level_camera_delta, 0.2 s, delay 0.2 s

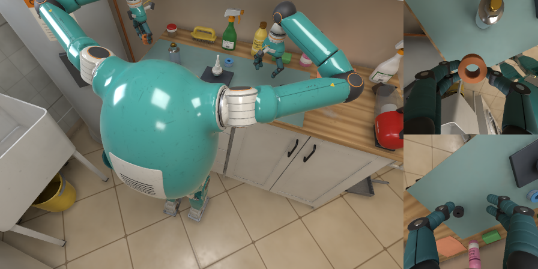R 266 585 717, 1 100 6, -65 -4 76, 57, tips 0 -38 145, 12 36 147, -12 37 146. L -264 561 920, 5 100 3, 62 -1 -78, 37, tips 0 31 145, 12 -24 146, -12 -21 147. Base. Camera 1638, -1 83 56, 100 1 0

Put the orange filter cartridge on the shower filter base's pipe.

R500499499500500500501t500500500i500500500m500500500 L523499494500498500485t500465487i500529488m500529487 B500500500
